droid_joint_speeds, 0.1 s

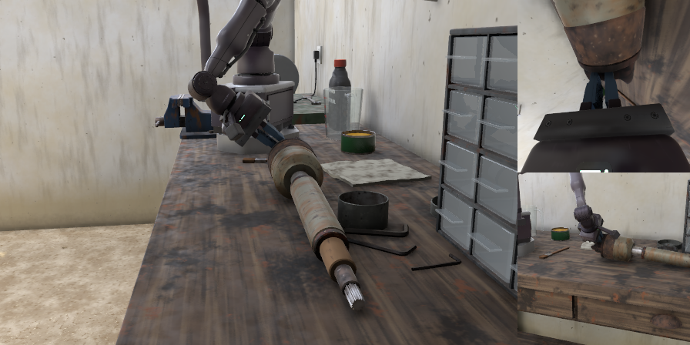R joints 52 65 -36 91 79 89 -63, 215 -358 975, 65 43 -62, -58 -25 -78, 8. Camera 626 -1290 1169, -42 87 -25, 90 43 -2

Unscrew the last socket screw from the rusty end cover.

[-1.21, -0.17, -0.85, 0.32, -0.44, -1.01, 0.67, 1.00]
